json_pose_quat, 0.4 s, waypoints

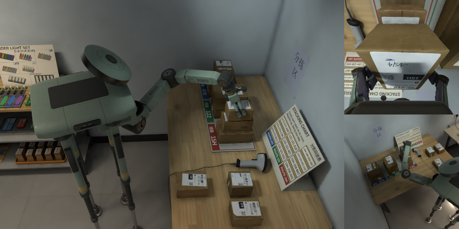R 842 -131 251, 43 -16 -89, 33 94 -1, 99. Base. Camera -15 -1185 1438, 27 67 -69, 93 -38 -1
{"arm": {"position": [0.842, -0.131, 0.251], "rotation": [0.233, 0.162, 0.958, -0.046], "gripper": 0.099}, "base": [0.000, 0.000, 0.000]}

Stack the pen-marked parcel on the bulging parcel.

{"arm": {"position": [0.842, -0.131, 0.247], "gripper": 0.094}}
